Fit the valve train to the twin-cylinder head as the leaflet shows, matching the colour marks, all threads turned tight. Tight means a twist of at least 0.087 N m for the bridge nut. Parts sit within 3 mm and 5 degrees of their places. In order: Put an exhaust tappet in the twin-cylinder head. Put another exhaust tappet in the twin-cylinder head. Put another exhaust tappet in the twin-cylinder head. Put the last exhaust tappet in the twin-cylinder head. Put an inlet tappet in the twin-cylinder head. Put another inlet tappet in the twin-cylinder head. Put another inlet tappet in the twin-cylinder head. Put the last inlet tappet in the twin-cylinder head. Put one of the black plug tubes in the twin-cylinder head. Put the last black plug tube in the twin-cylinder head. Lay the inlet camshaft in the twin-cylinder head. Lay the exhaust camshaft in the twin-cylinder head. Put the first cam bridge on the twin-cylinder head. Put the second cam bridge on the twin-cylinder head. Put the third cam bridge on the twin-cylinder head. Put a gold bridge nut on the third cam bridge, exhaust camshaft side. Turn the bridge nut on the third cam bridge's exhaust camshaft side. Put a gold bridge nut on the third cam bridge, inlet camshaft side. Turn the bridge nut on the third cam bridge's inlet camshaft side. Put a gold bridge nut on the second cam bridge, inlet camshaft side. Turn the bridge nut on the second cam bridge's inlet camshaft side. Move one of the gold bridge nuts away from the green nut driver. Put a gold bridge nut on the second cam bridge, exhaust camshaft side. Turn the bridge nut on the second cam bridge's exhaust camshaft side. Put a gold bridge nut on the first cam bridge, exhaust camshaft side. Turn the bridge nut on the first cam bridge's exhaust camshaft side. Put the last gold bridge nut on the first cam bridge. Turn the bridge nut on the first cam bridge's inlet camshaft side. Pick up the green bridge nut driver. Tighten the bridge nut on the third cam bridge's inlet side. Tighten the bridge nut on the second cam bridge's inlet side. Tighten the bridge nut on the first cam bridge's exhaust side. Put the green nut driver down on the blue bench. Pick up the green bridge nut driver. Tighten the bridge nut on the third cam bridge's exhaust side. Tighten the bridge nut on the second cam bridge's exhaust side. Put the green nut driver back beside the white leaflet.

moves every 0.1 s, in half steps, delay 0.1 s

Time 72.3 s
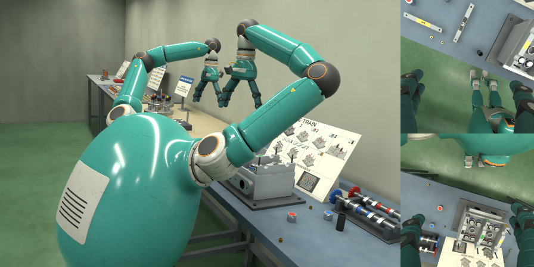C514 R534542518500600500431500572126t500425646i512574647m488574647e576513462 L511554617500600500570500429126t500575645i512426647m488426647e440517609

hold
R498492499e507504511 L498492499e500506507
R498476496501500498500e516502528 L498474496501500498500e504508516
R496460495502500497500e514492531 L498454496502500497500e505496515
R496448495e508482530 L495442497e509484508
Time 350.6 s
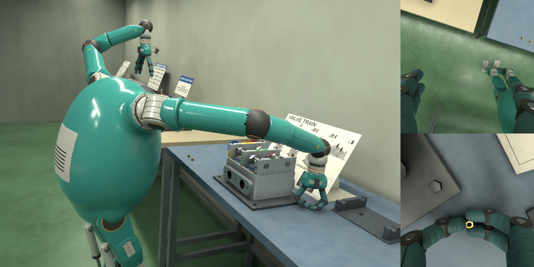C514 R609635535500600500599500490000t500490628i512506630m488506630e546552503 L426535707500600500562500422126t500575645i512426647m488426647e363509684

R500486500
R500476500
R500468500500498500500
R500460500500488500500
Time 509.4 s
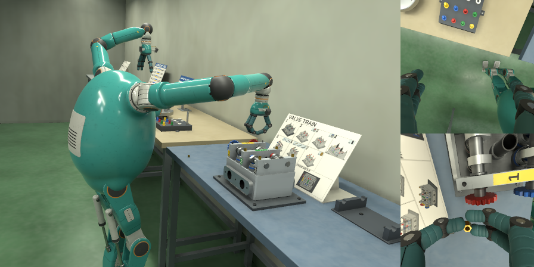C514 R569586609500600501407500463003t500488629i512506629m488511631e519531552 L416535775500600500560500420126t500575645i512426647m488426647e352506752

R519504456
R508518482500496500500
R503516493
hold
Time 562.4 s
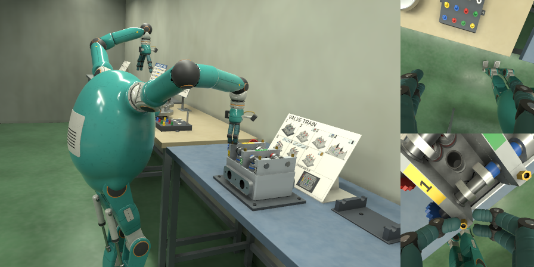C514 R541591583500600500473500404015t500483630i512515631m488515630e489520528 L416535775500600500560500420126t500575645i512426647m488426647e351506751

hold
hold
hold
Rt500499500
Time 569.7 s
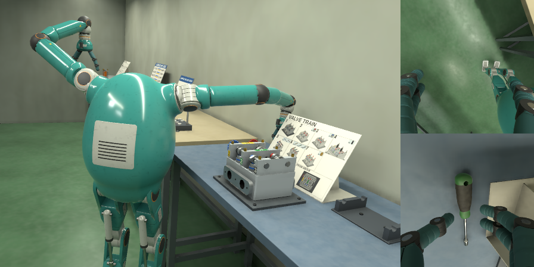C514 R610616676486596476543484411037t500472644i512526645m488526645e569545634 L340535725500600500598500482126t500575645i512426647m488426647e308506664

hold
hold
hold
hold
hold
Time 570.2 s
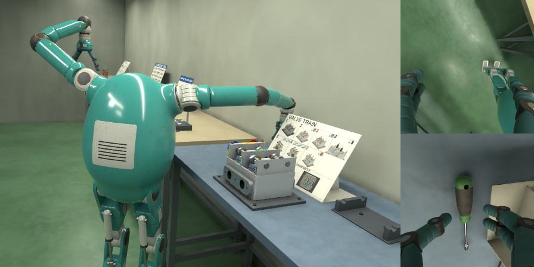C514 R610618675486596476543484411048t500467645i512532646m488532646e569546634 L340535725500600500598500482126t500575645i512426647m488426647e308506664

hold
R498498501
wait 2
R502510499
R504520500500502500500
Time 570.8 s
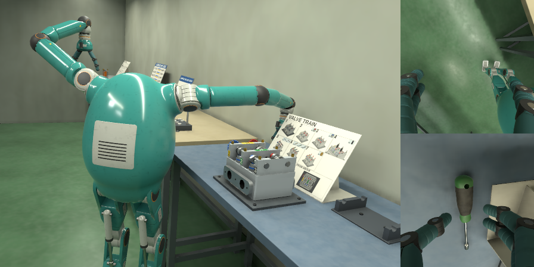C514 R610618676486596476543484411048t500467645i512532646m488532646e569546634 L340535725500600500598500482126t500575645i512426647m488426647e308506664

R504528500500504500500
R502530499502504499500e501506506
R500532500502504499500
R501530502
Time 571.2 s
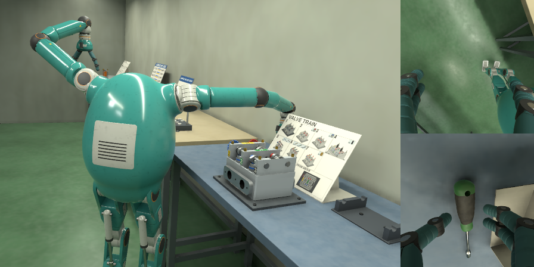C514 R610624675486596477540484410048t500467645i512532646m488532646e569548636 L340535725500600500598500482126t500575645i512426647m488426647e308506664

R500526500500504500500
R500516500
R502508499
hold
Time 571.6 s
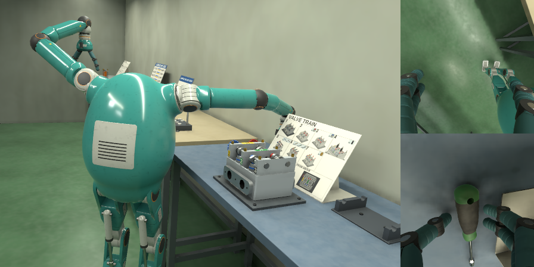C514 R610629676485596477538484409048t500467645i512532646m488532646e569551637 L340535725500600500598500482126t500575645i512426647m488426647e308506664

hold
Rt500504500i500496500m500496500
Ri500495500m500495500
Rt500504500
Rt500504500i500495500m500495500
Rt500504500i500495500m500495500
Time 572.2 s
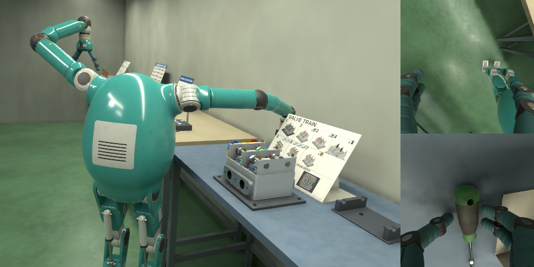C514 R610629675485596477538484409040t500471645i512528646m488528646e569551637 L340535725500600500598500482126t500575645i512426647m488426647e308506664

Rt500504500
Rt500504500i500495500m500496500
Rt500504500i500501500m500496500
Rt500504500i500501500m500496500
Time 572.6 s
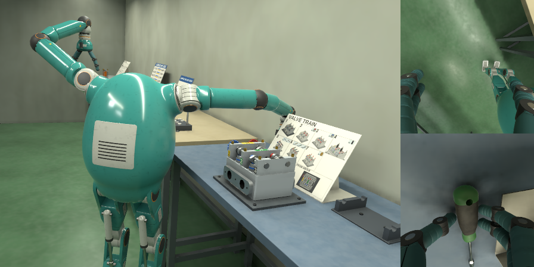C514 R610629675485596477538484409031t500475645i512524646m488523646e569551637 L340535725500600500598500482126t500575645i512426647m488426647e308506664

Rt500504499i500496499m500497499
Rt500515494i500486496m500488496
Rt500525489i500478493m500480492
Rt500528487i500478492m500478491
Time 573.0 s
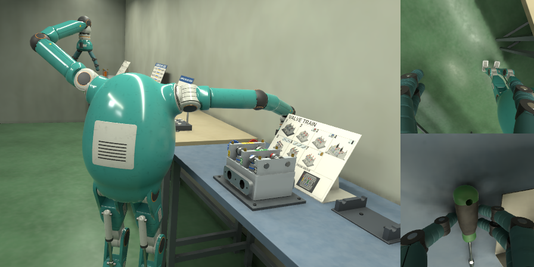C514 R610629675485596477538484409028t500477645i512523646m488522646e569551637 L340535725500600500598500482126t500575645i512426647m488426647e308506664

Ri500478492m500478492
hold
hold
R500490500
R500480500
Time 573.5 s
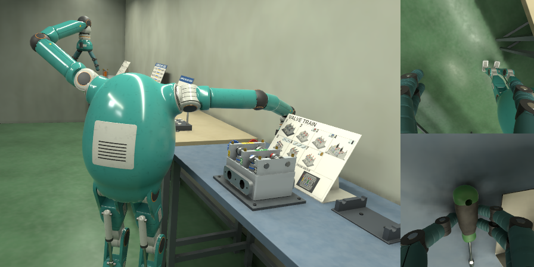C514 R610629675485596477538484409026t500479645i512522646m488520646e569551637 L340535725500600500598500482126t500575645i512426647m488426647e308506664

R500468500
R497458499501500502500
R485448507502496505500
R473444512503492512500
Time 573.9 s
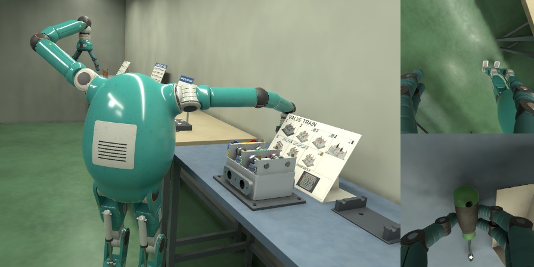C514 R610622676485596478538485409026t500479645i512522646m488520646e569548635 L340535725500600500598500482126t500575645i512426647m488426647e308506664

R464444516507486516500
R460444518511482519500
R458444519514478522500
R456446520516474526500
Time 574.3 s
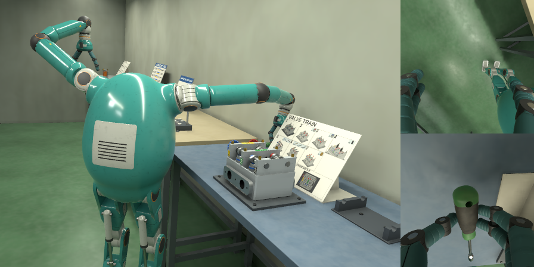C514 R603610679477596481548494413026t500479645i512522646m488520646e569542632 L340535725500600500598500482126t500575645i512426647m488426647e308506664

R456446520520472524500
R457446522521472523500
R456446520523472522500
R456448520525472522500
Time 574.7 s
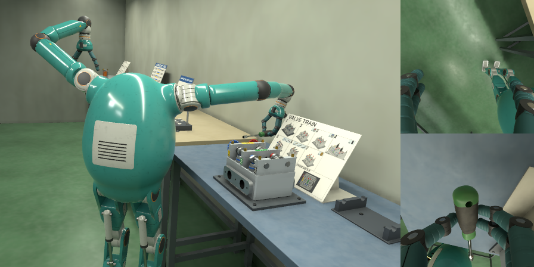C514 R593598684464592489565516425026t500479645i512522646m488520646e569539630 L340535725500600500598500482126t500575645i512426647m488426647e308506664

R456448520527472521500
R454448519528472518500
R454448519530470517500
R454448521532470516500
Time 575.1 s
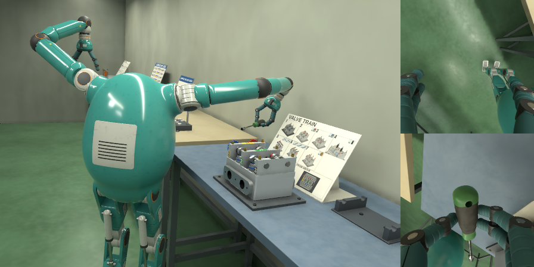C514 R582586688452588498575540447026t500479645i512522646m488520646e569536627 L340535725500600500598500482126t500575645i512426647m488426647e308506664

R455448522533470514500
R454448521534468513500
R456448520536468512500
R454450521536468512500e497486493
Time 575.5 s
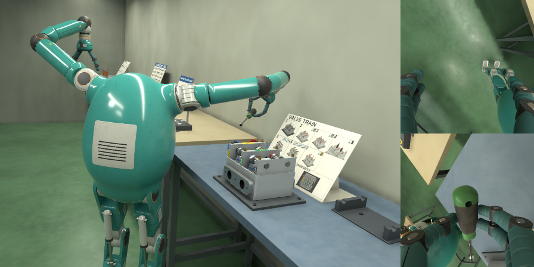C514 R572575693442581506579558478026t500479645i512522646m488520646e569534624 L340535725500600500598500482126t500575645i512426647m488426647e308506664

R454450521538468511500
R454448521537468510500
R453450521539466509500
R453450523541466508500
